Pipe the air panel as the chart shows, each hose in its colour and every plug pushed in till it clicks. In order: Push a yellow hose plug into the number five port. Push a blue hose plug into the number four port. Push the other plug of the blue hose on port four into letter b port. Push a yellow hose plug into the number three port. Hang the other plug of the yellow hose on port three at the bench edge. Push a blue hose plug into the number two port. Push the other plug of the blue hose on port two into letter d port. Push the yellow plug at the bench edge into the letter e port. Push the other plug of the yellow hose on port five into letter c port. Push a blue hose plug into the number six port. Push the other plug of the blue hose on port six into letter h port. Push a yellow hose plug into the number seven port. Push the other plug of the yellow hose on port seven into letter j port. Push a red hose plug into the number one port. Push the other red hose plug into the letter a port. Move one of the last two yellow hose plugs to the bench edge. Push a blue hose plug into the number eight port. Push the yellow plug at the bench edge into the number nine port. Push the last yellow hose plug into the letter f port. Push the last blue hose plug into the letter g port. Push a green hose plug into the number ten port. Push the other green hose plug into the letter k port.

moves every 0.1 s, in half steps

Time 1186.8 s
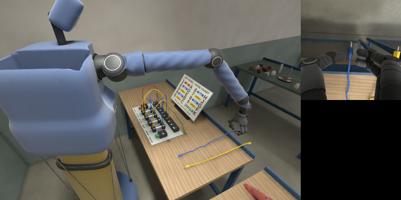C534 R675738478500600500539500408029t500473659i515525660m485525660e587573467

Rt500498500i500502500
hold
hold
Rt500501500
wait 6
R493490497
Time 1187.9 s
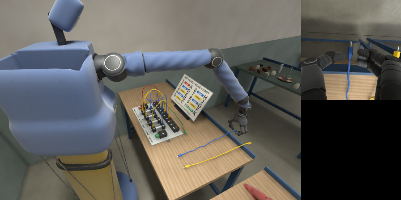C534 R675738478500600500539500408030t500473659i515526660m485526660e587573467

R495478496
R495466491
R494458478
R489458463
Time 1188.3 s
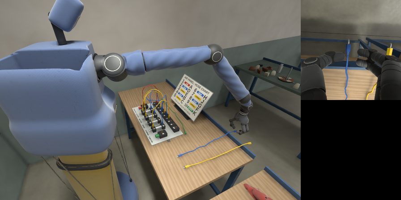C534 R675733476500600500539500408030t500473659i515526660m485526660e586568469

R484466455
R483478452
R485488462
R487494473
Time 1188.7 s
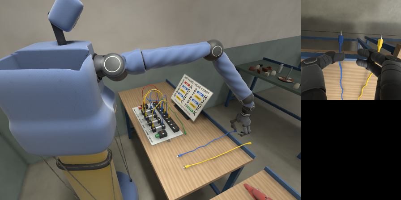C534 R672728467500600500539500408030t500473659i515526660m485526660e585563470

hold
hold
hold
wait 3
R498498499
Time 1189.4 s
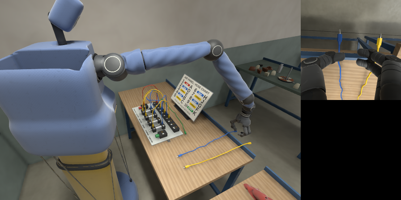C534 R672728467500600500539500408030t500473659i515526660m485526660e585562470

hold
hold
hold
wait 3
R502494512500500494500
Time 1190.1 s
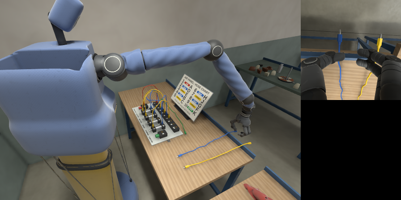C534 R672729467500600500539500408030t500473659i515526660m485526660e585563470

R507494526502500486500
R507494535499498470500
R504496532498498452500
R501496530498498441500
